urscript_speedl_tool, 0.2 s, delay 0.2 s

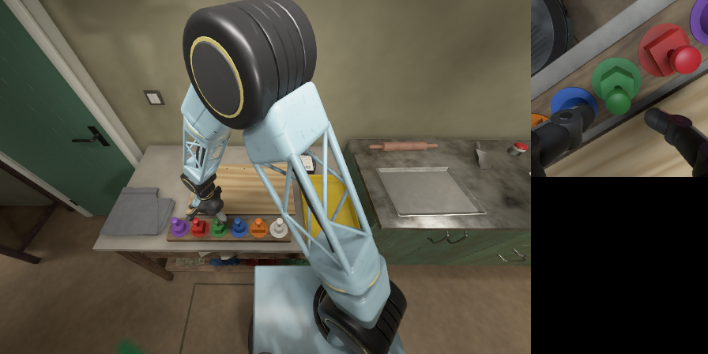R -218 771 398, -3 100 2, -80 -3 60, 50, tips 0 -37 176, 30 112 167, 0 36 178, -30 113 166. Base. Camera 925, 0 78 62, 100 0 0

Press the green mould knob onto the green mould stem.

speedl(in_tool([-0.114, 0.070, -0.153, 0.08, 0.04, -0.63]), a=5)
rq_move(121)
set_thumb([0.000, -0.014, 0.001])
set_index([0.000, 0.000, 0.000])
set_middle([0.000, 0.009, 0.002])
set_ring([0.000, 0.005, -0.001])
set_base([0.000, 0.000, 0.00])
